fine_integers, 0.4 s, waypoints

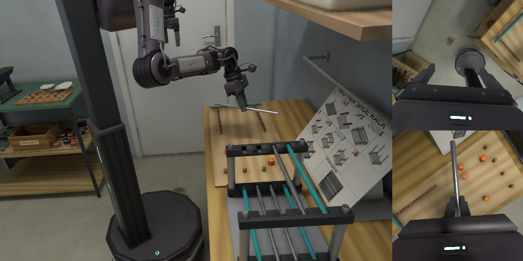R 355 -320 159, 15 -31 -94, -91 -42 0, 11. L 371 244 333, 0 0 -100, 0 -100 0, 110. Base. Camera -328 -1053 634, 46 74 -49, 82 -56 -8
35487,-32025,15917,24679,-15712,4391,1110,37119,24421,33317,31403,14,-38,11000,0,0,0

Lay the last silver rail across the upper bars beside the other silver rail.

27500,-43334,20714,20296,-20316,3626,719,37129,24428,33315,31407,12,-42,11000,0,-7,-3
